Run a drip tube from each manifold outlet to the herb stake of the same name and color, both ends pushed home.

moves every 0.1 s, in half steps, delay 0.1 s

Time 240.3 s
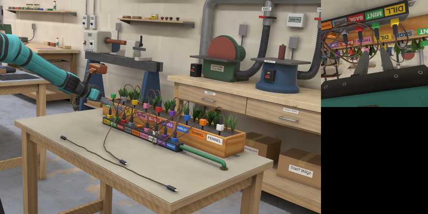C513 R446597676570548553435511575029

R515446436464470504500
R519456428464468504500
R521468420462468504500
R521474416462468504500
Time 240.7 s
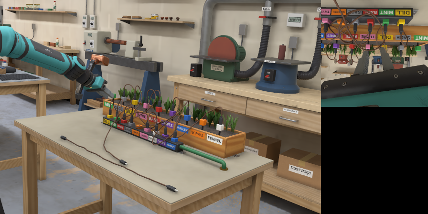C513 R448588666560561553423523560029

R519480414462468504500
R519486414462468504500
R521490412460468504500
R523494412460468504500
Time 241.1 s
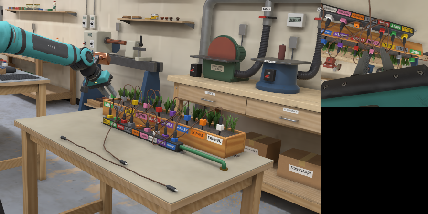C513 R451585652549573548414532539029

R523494412460468504500
R523496412460468504500
R523498412460468502500
R523498412460468504500
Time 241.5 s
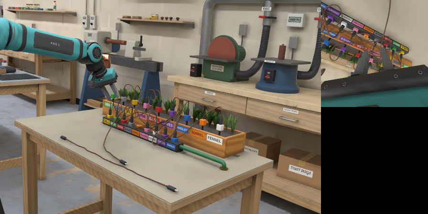C513 R455584638539584538408536515029

R521498412460470504500
R523498410460470504500
R521500412460470502500
R523500412460468502500
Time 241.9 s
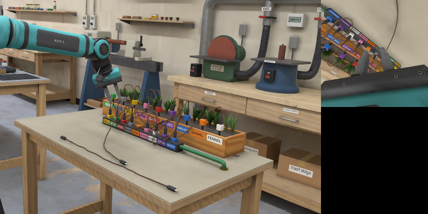C513 R459584624531592525407535490029

R523500412460470504500
R523500410460470504500
R523500410460470504500
R523500410458470503500
